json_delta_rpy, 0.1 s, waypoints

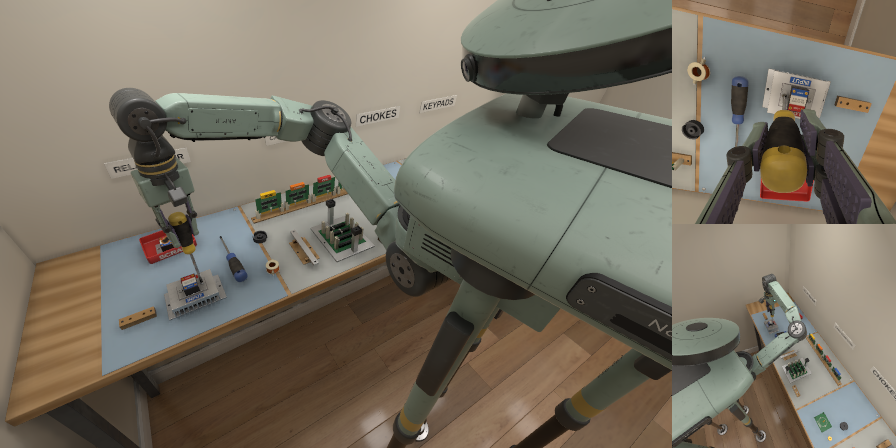R 630 288 203, 1 0 -100, 7 100 0, 30. Base. Camera 66 419 637, 53 -56 -64, -71 -70 3

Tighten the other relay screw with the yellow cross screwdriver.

{"arm": {"position": {"x": -1.4, "y": 0.4, "z": -1.0}, "rotation": {"roll": 0.2, "pitch": 0.1, "yaw": -40.0}, "grip": 0.00}, "base": {"forward": 0.3, "left": 0.0, "turn_left": 0.0}}
